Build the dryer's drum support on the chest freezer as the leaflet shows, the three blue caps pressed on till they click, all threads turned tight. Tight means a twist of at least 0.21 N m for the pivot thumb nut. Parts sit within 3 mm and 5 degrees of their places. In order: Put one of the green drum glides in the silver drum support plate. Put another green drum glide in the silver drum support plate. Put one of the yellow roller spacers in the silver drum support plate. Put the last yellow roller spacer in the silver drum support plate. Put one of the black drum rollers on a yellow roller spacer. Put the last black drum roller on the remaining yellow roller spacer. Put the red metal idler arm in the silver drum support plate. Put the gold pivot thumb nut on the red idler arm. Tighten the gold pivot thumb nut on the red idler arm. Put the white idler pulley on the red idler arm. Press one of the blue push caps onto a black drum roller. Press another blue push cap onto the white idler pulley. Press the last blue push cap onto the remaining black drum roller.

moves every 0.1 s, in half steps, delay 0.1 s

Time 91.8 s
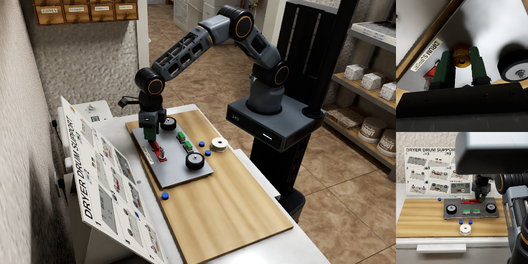C535 R471649454499600500527500596026e535566498

R501500498500606500500
R501500498500606500500
R501500498500606500500
R501500498500606500500
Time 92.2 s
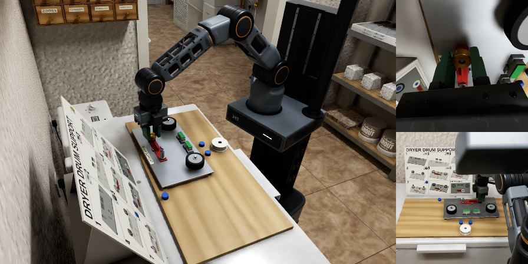C535 R471649454499600500588501548026e535566498

R500500500500606500500
R500500500500606500500
R500500500500606500500
R501500498500606500500
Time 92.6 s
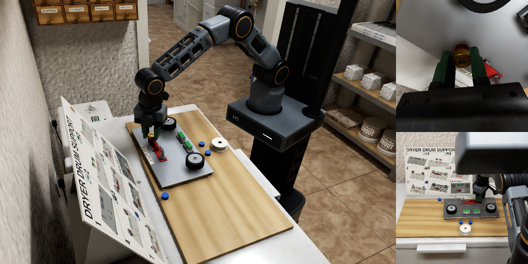C535 R471649454499600500596501472026e535566498

R501500498500606500500
R501500498500606500500
R501500498500608500500
R501500498500608500500
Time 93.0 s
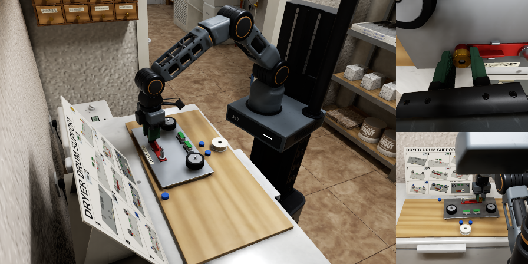C535 R471649454499600500547500412026e535566498

R501500498500606500500
R501500498500606500500
R501500498500606500500
R501500498500606500500
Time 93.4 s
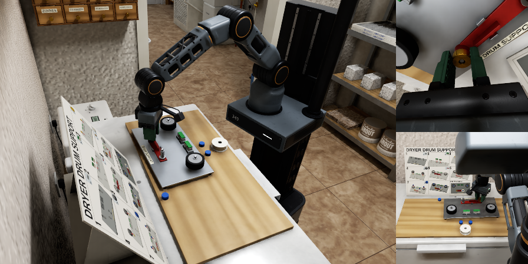C535 R471649454499600500470500405026e535566498

R501500498500608500500
R501500498500608500500
R501500498500606500500
R501500498500606500500
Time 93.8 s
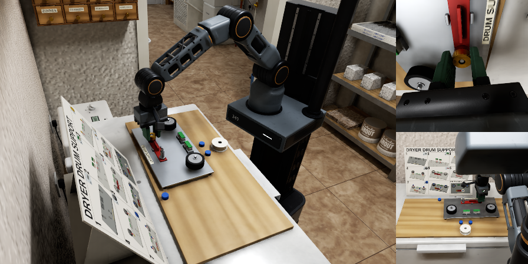C535 R471649454499600500411500455026e535566498

R501500498500606500500
R501500498500606500500
R501500498500606500500
R501500498500600500500
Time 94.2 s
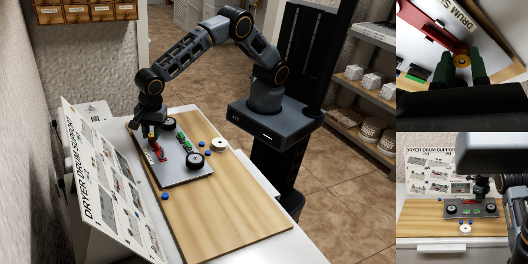C535 R471649454500600500405500531026e535566498

R501500498500562500500
R501500498500522500500
hold
hold
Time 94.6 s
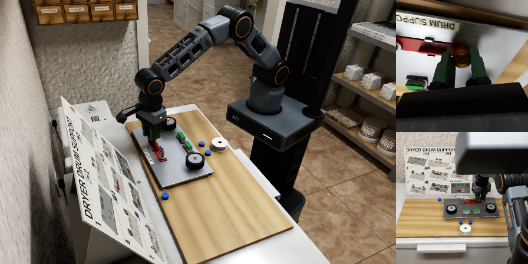C535 R471649454500600500430500572026e535566498

R501500498500498500510
R501500498500498500508
hold
hold
R500498500500492500500
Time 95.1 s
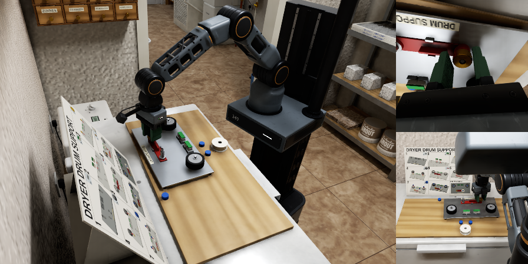C535 R471649454500600500430500571034e535566498

R500498500500456500500
R500498500500416500500
R500498500500396500500
R500498500500394500500
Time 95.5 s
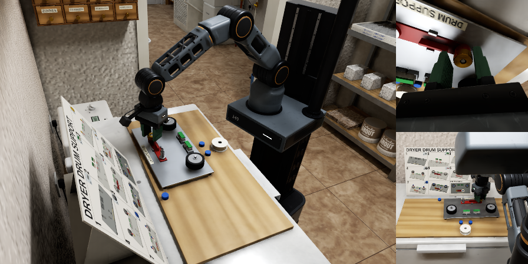C535 R472649454500600500411500546034e535566498

R500500500500394500500
R499500502500394500500
R499500502500392500500
R500500500500392500500
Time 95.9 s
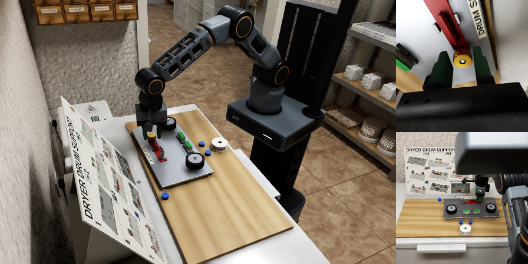C535 R471649454499600500405500469034e536566498

R500500500500392500500
R500500500500394500500
R500500500500394500500
R500500500500394500500
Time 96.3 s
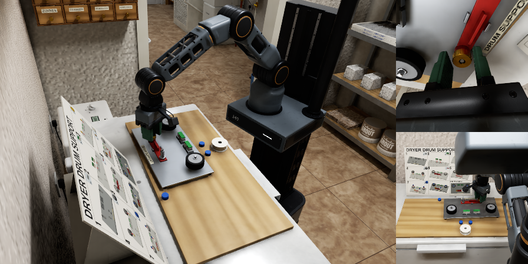C535 R471649454499600500456500410034e536565498

R500500500500394500500
R500500500500394500500
R500500500500392500500
R500500500500400500482
